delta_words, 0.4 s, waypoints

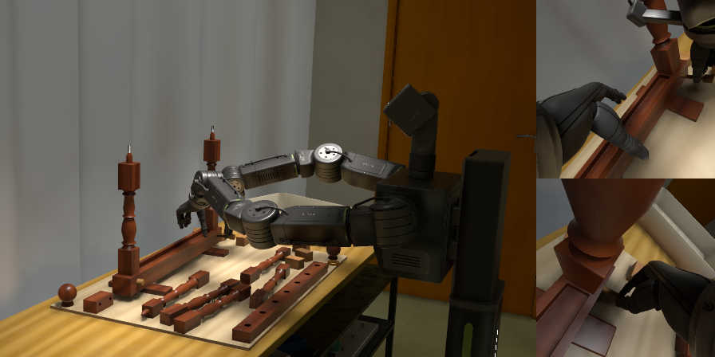R -99 601 2168, -22 97 -14, 39 22 89, 0, tips 13 31 105, 14 47 105, 5 38 53, -8 36 47, -18 35 43. L -193 551 2031, 7 98 18, 71 8 -70, 81, tips 12 11 103, 19 -88 105, 5 -89 105, -8 -33 56, -18 -33 50. Base. Camera 658, 1 19 98, 100 -4 0

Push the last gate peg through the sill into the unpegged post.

R right 0 tipaway 0t502510497i501491497m500500500r500500500l500500500 L left 12 down 44 away 14 tipleft 1t501499500i500499500m501500500r500500500l500500500 B500500500
